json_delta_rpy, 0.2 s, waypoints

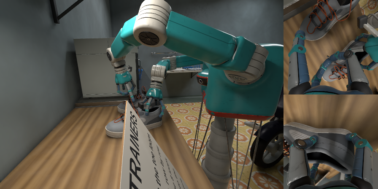R 372 196 62, 8 41 -91, -99 13 -3, 83, tips 0 -50 123, 55 0 123, 0 47 123, -56 0 123. L 505 171 146, -11 -24 -97, -75 -62 24, 0, tips 0 6 112, 82 0 119, 0 -7 112, -85 0 117. Base. Camera 207 803 364, 31 -90 -30, -95 -32 -3

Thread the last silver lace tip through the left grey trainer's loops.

{"right": {"position": {"x": 0.3, "y": 0.2, "z": -0.9}, "rotation": {"roll": 0.2, "pitch": 0.3, "yaw": 0.1}, "grip": 0.54, "thumb": {"thumb_x": 1.0, "thumb_y": 30.0, "thumb_z": -6.0}, "index": {"index_x": -49.0, "index_y": 1.0, "index_z": -12.5}, "middle": {"middle_x": 10.0, "middle_y": -45.8, "middle_z": -16.2}, "ring": {"ring_x": 36.0, "ring_y": 1.0, "ring_z": -4.0}}, "left": {"position": {"x": 6.4, "y": -7.0, "z": 6.7}, "rotation": {"roll": -2.1, "pitch": -2.7, "yaw": 0.1}, "thumb": {"thumb_x": 0.0, "thumb_y": -8.9, "thumb_z": -8.0}, "index": {"index_x": -3.5, "index_y": 0.0, "index_z": 1.7}, "middle": {"middle_x": 0.0, "middle_y": 13.5, "middle_z": -10.6}, "ring": {"ring_x": 4.9, "ring_y": 0.0, "ring_z": 2.5}}, "base": {"forward": 0.2, "left": 0.0, "turn_left": 0.0}}
